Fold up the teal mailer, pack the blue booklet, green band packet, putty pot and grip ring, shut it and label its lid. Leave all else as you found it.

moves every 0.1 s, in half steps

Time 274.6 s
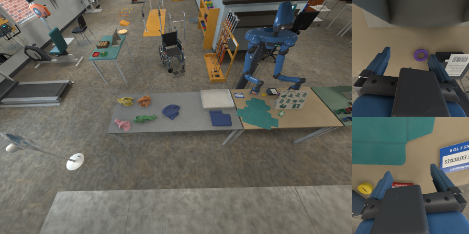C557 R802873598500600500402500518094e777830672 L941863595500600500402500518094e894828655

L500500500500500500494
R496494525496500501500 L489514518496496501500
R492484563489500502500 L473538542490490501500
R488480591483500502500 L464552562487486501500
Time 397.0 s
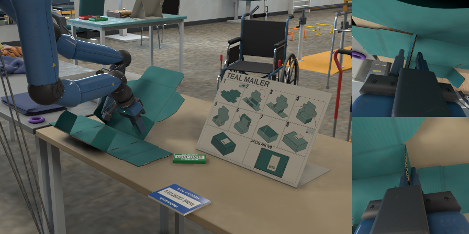C518 R469652659534588532569500427006e409588571 L425648701466588468568500427030e383566679

hold
L500500500500500500470
hold
hold
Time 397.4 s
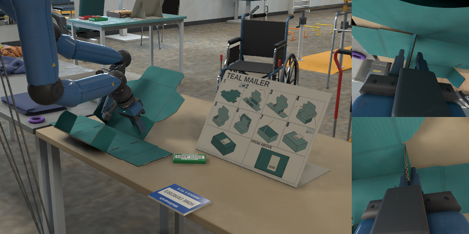C518 R469652659534588532569500427006e409588571 L425648701466588468568500427024e383566679

hold
hold
R500500500
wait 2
R500500500502500498536
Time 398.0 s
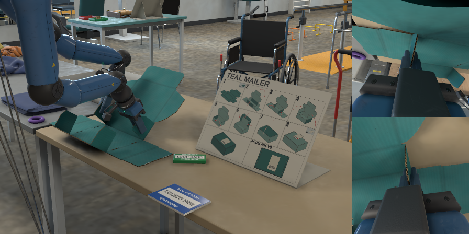C518 R469652658535588532568500427006e409588571 L425648701466588468568500427006e383566679

hold
hold
hold
hold
hold
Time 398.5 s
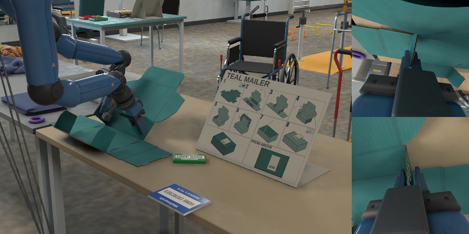C518 R469652659535588533568500427024e409588571 L425648700465588468568500427006e384565679

hold
hold
hold
hold
R494486494
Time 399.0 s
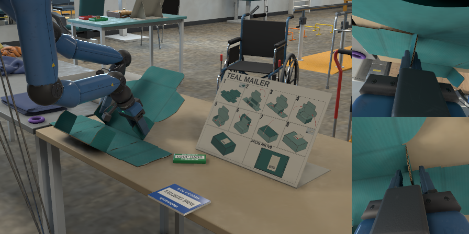C518 R469652658535587533569500427042e409588571 L425648700465588467568500427006e384565679

R484462486
R478448480 L498502500506500494500
R476446478 L494504496516500484500
R472452474498500502500 L490506490522500478500
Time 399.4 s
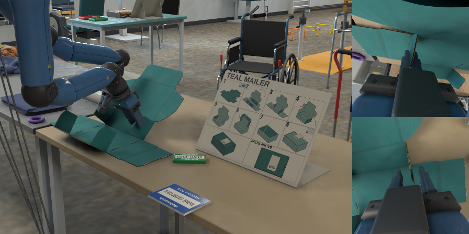C518 R465642655535587533569500427042e406588565 L425649700470591471568500427006e378571675

R460458466 L488508488524500474500
R448466453496500502500 L488510488524500474500
R437478441494500504500 L488510490526500474500
R431488435496500506500 L488510490526500474500
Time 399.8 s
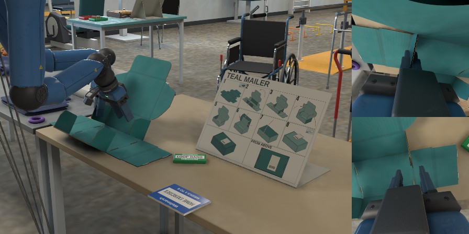C518 R454635645534589531568499427042e401587554 L422650698487598488568500427006e362582663

R433498435496500506500 L490512490526502472500
R443510445498500502500 L490514492526502472500
R460534464504500496500 L490514492524500474500
R480554482510500490500 L492514492524500474500
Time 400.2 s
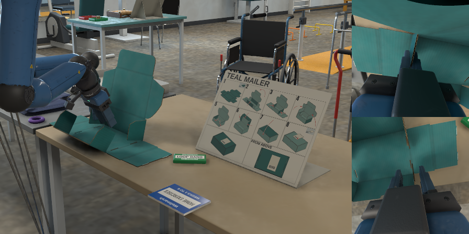C518 R442637633533589531568500427042e397584540 L420653696507600506568500427006e346587653

R496566496512500488500 L494514494524500474500
R506566506510500488500 L494514496522500476500
R512558512508500492500 L496514496516500482500
R514546514506500496500 L498512498510500490500
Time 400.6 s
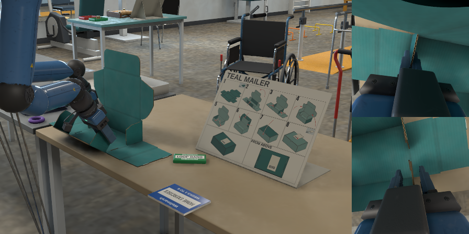C518 R443651634540584537568500427042e398583537 L419656695523595521568500427006e334588647

R514534514502500498500
R516522514498500500500 L498506500502502498500
R522508520496500506500
R528506522492500510500
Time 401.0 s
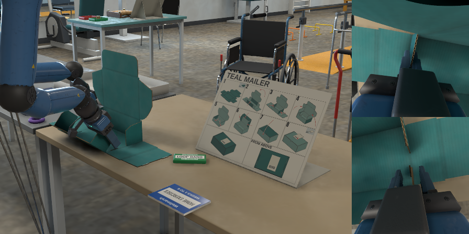C518 R446656637539584537568500427042e398585543 L419656695525594523568500427006e333588646

R532508528490500510500 L498506500502500500500
R530512528490500510500
R530518526490500510500 L500506500
R530520524490500510500
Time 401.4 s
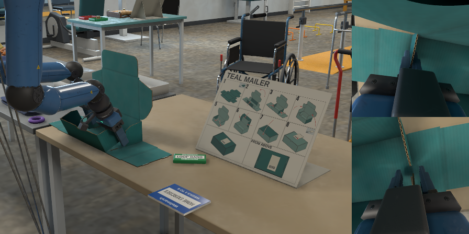C518 R452657643532590530568500427042e401587555 L418656695525594523568500427006e333588646

R530520524492500508500
R526516522496500504500
R514510512498500502500
hold
